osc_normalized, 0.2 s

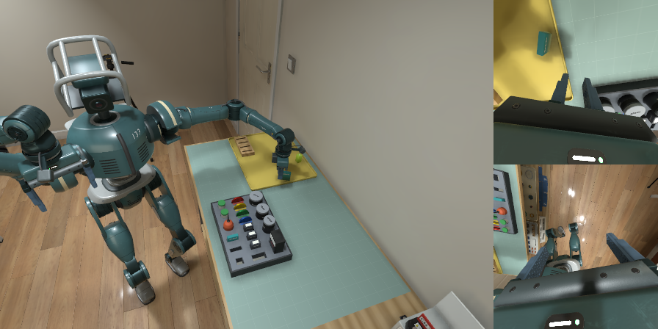R 355 -218 455, 0 0 -100, 0 -100 0, 110. L 438 537 112, 0 0 -100, 68 -73 0, 28. Base. Camera 1002 -220 984, -54 52 -66, 68 73 2

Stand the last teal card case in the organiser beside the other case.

[0.000, 0.000, 0.000, 0.000, 0.000, 0.000, -1.00, -0.076, 0.259, -0.057, 0.000, 0.003, -0.095, 0.49, 0.000, 0.000, 0.000]
